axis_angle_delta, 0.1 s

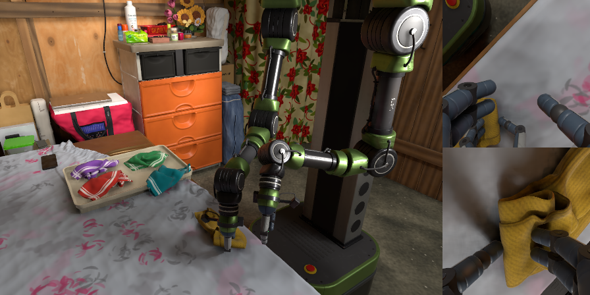R 483 52 494, -19 -25 -95, -58 -75 31, 28, tips 0 -22 145, 12 24 146, -12 22 147. L 430 170 592, 0 0 -100, 74 67 0, 45, tips 0 32 146, 12 -30 146, -12 -30 147. Base. Camera 919 709 1192, -48 -77 -41, -85 53 0

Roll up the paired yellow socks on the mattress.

right position: -0.3 -0.2 -0.1; rotation: -0.70 0.72 0.00 1.5; gripper: 2.1; thumb: 0.0 0.5 0.0; index: 0.0 -0.5 0.0; middle: 0.0 -0.5 0.0
left position: 0.0 0.0 0.0; gripper: 4.5; thumb: 0.0 0.0 0.0; index: 0.0 0.0 0.0; middle: 0.0 -0.1 -0.1
base: 0.0 0.0 0.0
